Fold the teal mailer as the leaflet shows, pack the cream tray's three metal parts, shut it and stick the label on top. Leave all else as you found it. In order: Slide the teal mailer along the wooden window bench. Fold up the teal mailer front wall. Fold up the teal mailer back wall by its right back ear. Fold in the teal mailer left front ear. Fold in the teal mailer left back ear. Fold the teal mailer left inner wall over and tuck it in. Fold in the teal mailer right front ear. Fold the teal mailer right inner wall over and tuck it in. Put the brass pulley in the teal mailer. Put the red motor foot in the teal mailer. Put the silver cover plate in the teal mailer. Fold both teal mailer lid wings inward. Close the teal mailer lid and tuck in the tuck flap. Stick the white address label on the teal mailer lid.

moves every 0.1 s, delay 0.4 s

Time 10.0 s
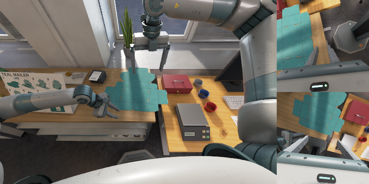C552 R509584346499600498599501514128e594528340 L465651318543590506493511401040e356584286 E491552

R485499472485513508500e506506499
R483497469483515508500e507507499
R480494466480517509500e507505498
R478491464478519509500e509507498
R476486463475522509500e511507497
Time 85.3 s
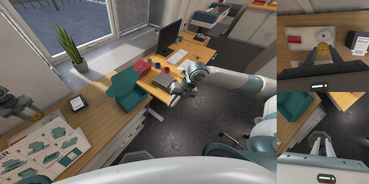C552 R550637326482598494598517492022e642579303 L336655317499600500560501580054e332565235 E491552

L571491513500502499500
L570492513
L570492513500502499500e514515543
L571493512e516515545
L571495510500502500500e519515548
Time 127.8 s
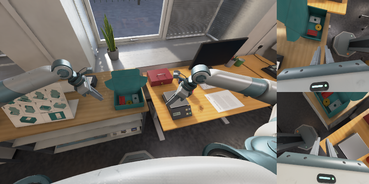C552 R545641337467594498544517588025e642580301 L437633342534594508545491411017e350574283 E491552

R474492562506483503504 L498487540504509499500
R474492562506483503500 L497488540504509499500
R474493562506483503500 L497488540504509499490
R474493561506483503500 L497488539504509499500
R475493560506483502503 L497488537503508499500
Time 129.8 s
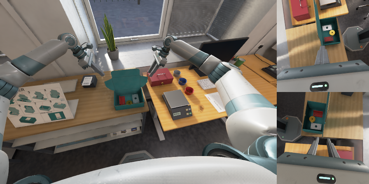C552 R521635397460591492485502599036e601581336 L435622380540591506516500401000e366570302 E491552

R495511498 L502499506
R491523496 L504500513
R487532495 L507500522
R487533496500499500496 L510500527e527497523
R487532496 L518500526e530495525
R488529497 L526500521
R491520496 L532500512
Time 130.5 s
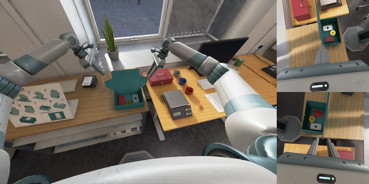C552 R518641397460591492485502599036e599584336 L436622384540591506516500401000e369570305 E491552

R495510497501500500468 L535499505
L534499500
L531499496
L525499487
L519499476
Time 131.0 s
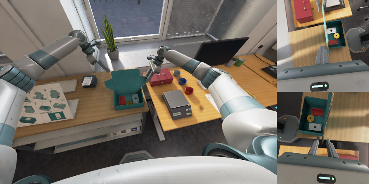C552 R514651395460591492484502599003e596589335 L446623392540591506516500401000e379569312 E491552

L513502468
R499500499500501500500 L509508465e484506488
L508517467
R500500499 L506526470
L504536478
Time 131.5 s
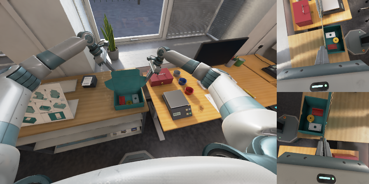C552 R514651395460591492483501599002e596589335 L456623387540592507516501401000e380570313 E491552

L502543485
L499545498
L497542507
L497538513
L495535513
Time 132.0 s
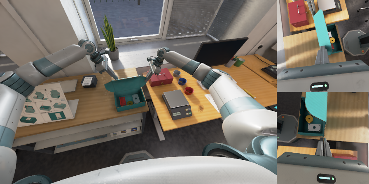C552 R513651396460591494484500599002e596590336 L458631378541591507516501401000e375575309 E491552

L487520507
L475502494500500500510
L461490483500500500507
L450482481500500500513e466488476
R500500498 L445478491
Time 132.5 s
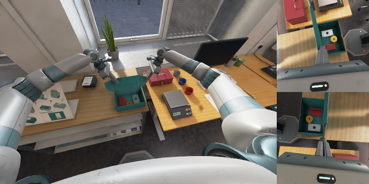C552 R513651396460591491485503599002e595589335 L456643381541591506515500401000e378581308 E491552

L444478506500500500517
L449484516499500500500
L458494520
L477510516
L496524509499500501497
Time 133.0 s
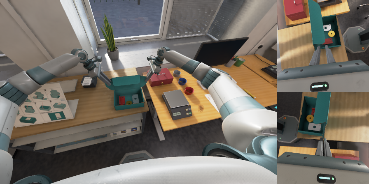C552 R514651396460591492485502599002e596590336 L439637377541591506515500401037e366577300 E491552

L509531504
L514532502
L513530501e513514506
L513528500e512513505
L509519499e509509504
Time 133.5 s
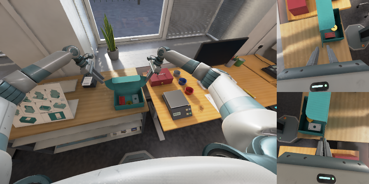C552 R514651396460591492484502599002e596590335 L430642383541591504515498401034e368578301 E491552

L505511499501500500497e506506503
hold
hold
hold
L500499499500500500469
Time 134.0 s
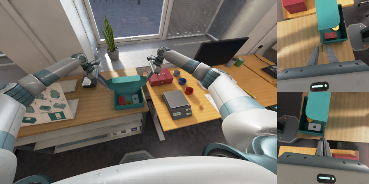C552 R514651396460591492484502599002e595590335 L434652383540591504515498401031e371583303 E491552

hold
hold
hold
hold
hold
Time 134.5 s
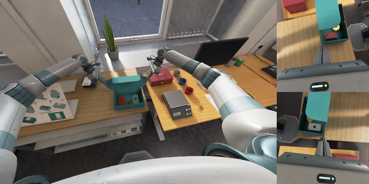C552 R514651396460591492484502599002e596590335 L435652384540591505515498401002e371583303 E491552

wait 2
R500500497501507500500 L500498496500493500500
R500500494501513500500 L501497493500486500500
R500500491501519499500 L502497491500480500500
R500500490501521499500 L502497490500479500500
R499500490500522500500 L503497491500479500500
R499500490500522500500 L504497491500479500500
R498500490500522499500 L504498491500478500500
R498500490500521499500e508502495 L505498491500478500500
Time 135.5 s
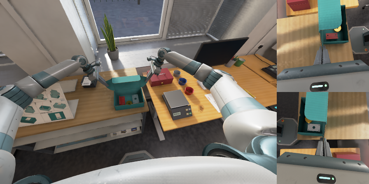C552 R514651394460591498498501600002e601591332 L435652382539591511530499405002e367584299 E491552

R497500490500522499500e505502496 L505498492499479500500
R497500491500522499500e504503496 L506497492500479500500
R496500490501522500500e502505496 L507498491501479500500
R496501489502521500500 L507498491502479500500
R496501489503521500500 L508499490502479500500
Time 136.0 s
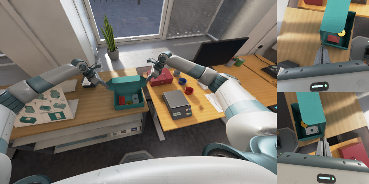C552 R513651391461591510528501596002e606592329 L436652379534592522557499418002e363584294 E491552

R495501489503521500500 L508499491503479500500e502505500
R495501489503521501500 L509499491503479500500
R495502490503521501500 L509499492503479500500
R494502490503521501500 L509500492503480499500
R494502490503521501500 L509500492504480499500
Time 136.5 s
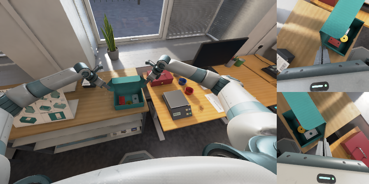C552 R512652387466591524555499584002e608595327 L439652376525591533579501438002e362586292 E491552

R493502491503521501500 L509501492504480499500
R493502491504521502500 L510500493504479499500
R494503491504521502500 L510500494504479499500
R494503492504521503500 L510500494504480499500
R493503492504521503500 L510501494505480498500
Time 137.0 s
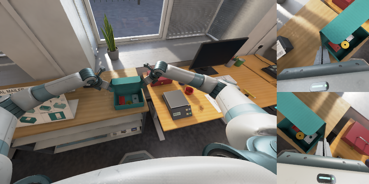C552 R509652383474589538579497561002e605601325 L442653373513589545594503467002e365591293 E491552

R493503492504521503500 L510501494505480498500
R493503492505520503500e478518498 L510502494505480498500
R493504492506519504500e479518497 L510503494507481498500
R495507491510517504500 L509505493510484498500
R496509490514514505500 L508507490514488499500e513523494
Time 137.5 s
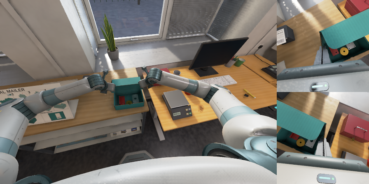C552 R507653380482586548592497538002e598609324 L446653371501586552600503493002e372599295 E491552

R498511488517510505500 L507509488517491500500
R500513488518506505500 L505511487519494501500
R501514488519503504500 L504512488519497502500
R502515488520502504500 L503513488520499503500
R502516489520501503500 L503514489520500503500
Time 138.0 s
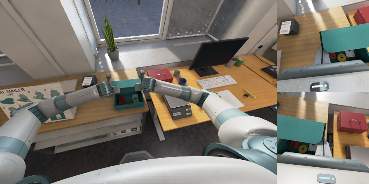C552 R504656376491576565599500514002e593618320 L449656368489576564598499518002e378608294 E491552

R502515489519500503500e506520474 L502514489519500503500e504523479
R501511492514500502500 L502510492513500502500
R501506495 L501505494507500501500
L501501497
hold
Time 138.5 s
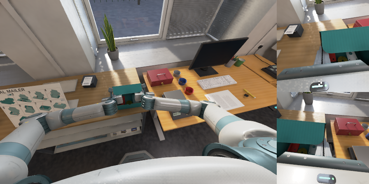C552 R504661373489556582599503511002e596628308 L450661365485556581598497520002e380620285 E491552

hold
hold
R500500499500500499513
hold
hold
hold
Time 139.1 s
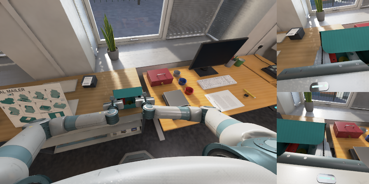C552 R505663372488548587599504512002e597630306 L450663363484548586598497520002e380622283 E491552

R501495492
R503487481
R507479471498499501497
R510473467496499501500e513494498
R514472474491498502496e518485505
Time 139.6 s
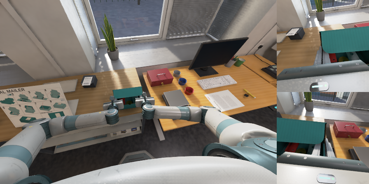C552 R505663371488548587599503512015e597630305 L450663363484548586598497520002e380622283 E491552

R517473487486497503500
R520475499481496504500
R522475505478495505500
R520476509477495505492
R515476512477495505500
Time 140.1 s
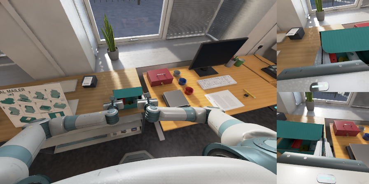C552 R509654362485555582599506513008e603627306 L451663363484549586598497520002e380622283 E491552

R508478518476495505500
R501481523476495505500
R495482527476494504500e498463529
R492483529476494504500
R487485528476494504500
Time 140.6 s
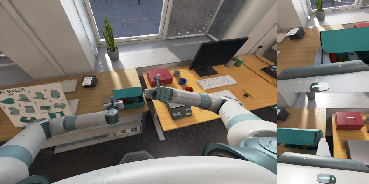C552 R516645366477576560597517516000e614611313 L450663363484548586598497520002e380622283 E491552

R480488526477494504500
R468495520478494503500
R453503512479494502500
R445509504482494501500
R447513498485495501500
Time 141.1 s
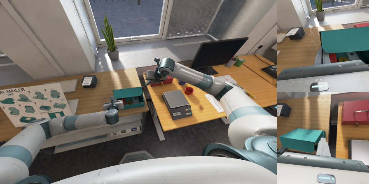C552 R513639378469590530595528516000e609598324 L450663363484548586598497520002e380622283 E491552

R459513493490497500500
R477515487494498500500
R490512486497499500500 L500500499500500500513
R498508490
hold
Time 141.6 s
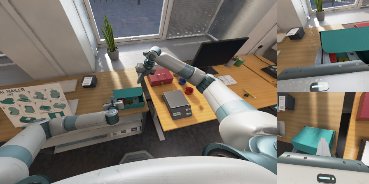C552 R494643380465594504593534516000e589598335 L451663363484548586598497520002e380622282 E491552

hold
L502495493
L504488483
L507482472500499499500e501503498
L509478464499499499500e502503498
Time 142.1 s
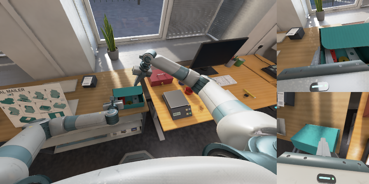C552 R491646377465594501593534516000e586600334 L450663363484549586598497520015e380622282 E491552

R500499498 L509479462495500498495
L508484464489502497500
R500500497 L507489466484503495494
R501502494 L506493468481504494500
R502505490500500499500 L509496471480504494500e496490508
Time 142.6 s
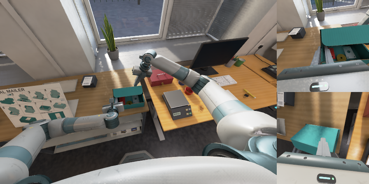C552 R491646377465594501593534516000e587600334 L453657353484550585598496521014e380623281 E491552

R502508487 L515498476479503494500
R503510485499500498500 L523501481479503493494
R503512485499500497500 L529503485478502493500
R503513484499499497500 L530506493479502494500
R503513485499499497500 L528508505480502495500
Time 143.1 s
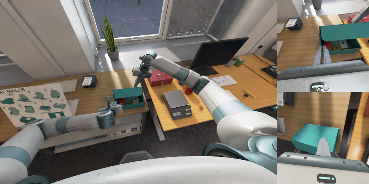C552 R492647375466594502593533516000e587601334 L456654341492571570598493517006e379620283 E491552

R502513487 L522510517482502496500e517491522
R502511489499500498500 L516510527485502496500e513488521
R502509491499500498500 L509510529489501497500
R501506493 L503510524
R501504495 L500508516
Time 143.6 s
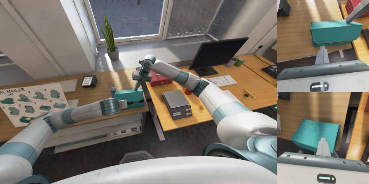C552 R492652370469595500594530516000e588603332 L467657340500588547598490517000e387620291 E491552

R501504496 L499508510
R501503496 L499508506
R501503496499500499500 L499508504
R501504496 L500507503
R501506495499500498500 L500507500
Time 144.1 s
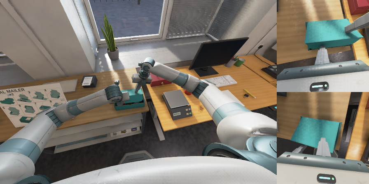C552 R493655367471596500594529516000e588605331 L469662349503592538598490517000e389617295 E491552

R501508494 L500508498
R501509494500499498500 L501508496
R501510493500499498500 L501508496
R501511494499499498500 L501507495
R501510494499500498500 L501505496
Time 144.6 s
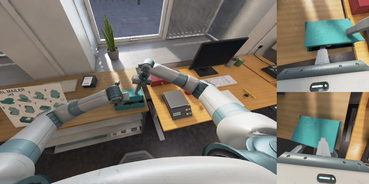C552 R493657366472596499595528516000e588606331 L469665350503592538598490517000e389619294 E491552

R501506496 L500503497
hold
hold
hold
R501502496 L497493489501501500500
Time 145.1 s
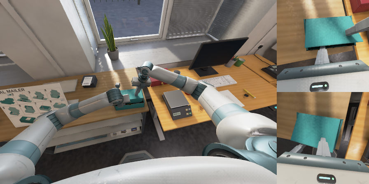C552 R493661365475597499595525516000e587607330 L469668348503592539598489517000e389620292 E491552

R502505493500501499500 L494486479503501500510
R502508491499502499500 L485481473505502501507
R502510491499502498500 L476480473507501501517e472493483
R501513492499501498500 L461481479509500502500e460488476
R501515494499500497500 L450483486511499502520e452485468
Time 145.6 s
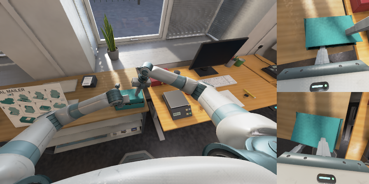C552 R493662364475597499596525516000e587608329 L468667346503592540598489516000e388620291 E491552

R500516496 L447484492512499502500e450483464
R500515497499500498500 L451486495511499502500
R500514497 L467490497
R500513498500500499500 L483494498
R500509498500500499500 L494497499502500500500
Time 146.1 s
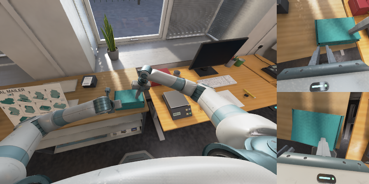C552 R494667362478597498596522514000e586610328 L453660339502586551598489515025e372616281 E491552

hold
hold
hold
R501492500499500506500e510497499 L494500504501503507500
R502484503498500511500 L487501509502506514500
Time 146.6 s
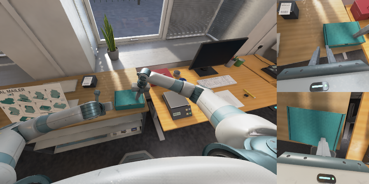C552 R494672361480598498597521514000e585611328 L445657338501582557598489514025e364613274 E491552

R505476511498500514500 L482501513503509520500
R508473520498500514500 L480500514504510522500
R510475531 L480500515504510523500
R513478539 L479501515504510523500
R511481541500500502500 L479501515504510523500e500489513
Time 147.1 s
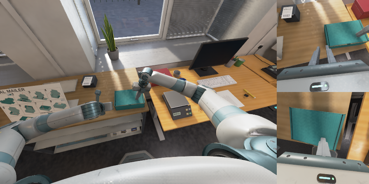C552 R495668362471596496595529514000e590610327 L441658341494581558600501509025e365612276 E491552

R511485536 L478501514504510523500
R507489524 L478500514504510522500
L479500514504510522500
L479500514504510522500
L479500514504511523500
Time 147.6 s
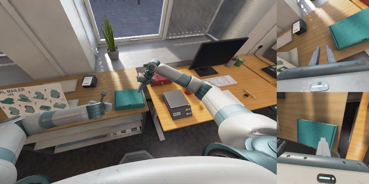C552 R499660377463593495592537513000e592605329 L433658347478573565595532496025e366608281 E491552

L478500514504510523500
L478501514504510523500
L479501514504510522500e497491505
L479501515504511522500e497489505
L477501516504511522500
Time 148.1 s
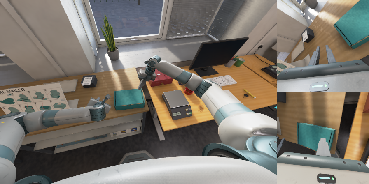C552 R500659380463593495592537513000e591604331 L424659353467561573579560485025e365605283 E491552

L474502519504510522500
L469505525504510522500
L464508531504510522500
L458511537504510521500e493488501
L453513542504509520500e494487502
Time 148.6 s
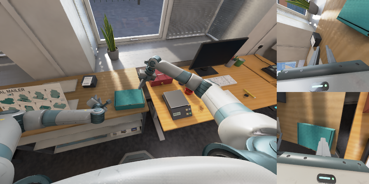C552 R500659380463593495592537513000e591604330 L415660360462545581553582480025e363601284 E491552

L451514545503508518500e497489504
L451514545503508516500e500493505
L455513542502507514500
L461512536502506512500
L474507524501504508500
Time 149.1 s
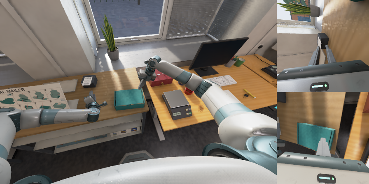C552 R500659380463593495592537513000e591604330 L398665375462529588524595480025e361597284 E491552

L487504512
hold
R501499499
hold
hold
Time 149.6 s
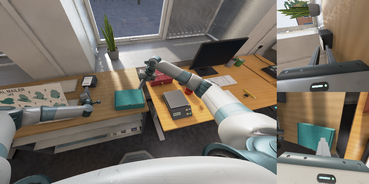C552 R500659380463593495592537513000e591604330 L384669389465521591508598481025e362596285 E491552

hold
hold
L501498499
hold
hold
L501498499
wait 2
L496502509
L492505519
L489507527e513503513
L489507528e515503515
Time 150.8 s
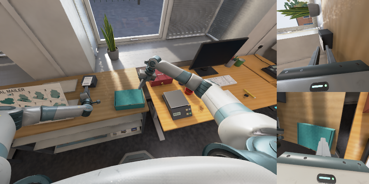C552 R500659380463593495592537513000e591604330 L384669389465521591508598481025e362596285 E491552

L490505525e513502513
L491502521e511502511
L493500518e510502510
L494499516e509501509
L495499511
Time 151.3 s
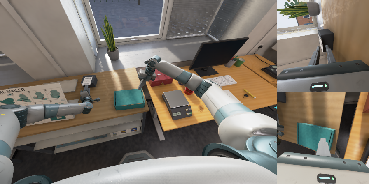C552 R500659380463593495592537513000e591604330 L380672397465521591508598481025e366598289 E491552

hold
hold
hold
L501499499500500500475
hold
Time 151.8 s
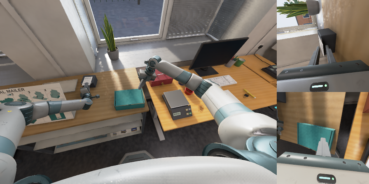C552 R500659380463593495592537513000e591604330 L377672404465521591508598481025e368598292 E491552

hold
hold
hold
hold
hold
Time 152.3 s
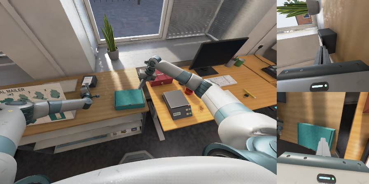C552 R500658380463593495592537513000e591604331 L377671405465520592507598482001e368598293 E491552

hold
L501497498
L502489497
L503480494
L504471491
L506464486e483478494
